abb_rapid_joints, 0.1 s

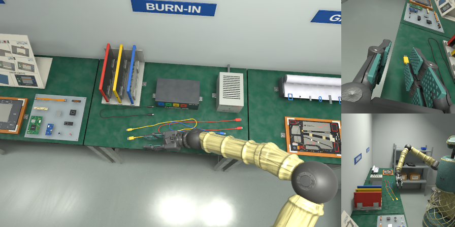R joints 133 43 18 109 55 -29 44, 777 -195 116, 40 81 -43, 90 -44 -2, 34. Torso joints 553. Base. Camera 468 -171 1306, 31 -13 -94, -39 -92 0
MoveAbsJ [132.5,42.8,17.5,108.9,54.5,-29.1,44.0], vmax, fine, tool0;
g_MoveTo 34.3;
Set_torso [553.0];
Set_base [0.0,0.0,0.0];

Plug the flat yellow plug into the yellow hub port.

MoveAbsJ [125.9,37.9,19.8,99.8,50.8,-39.5,45.9], vmax, fine, tool0;
Set_base [-0.2,0.0,0.0];
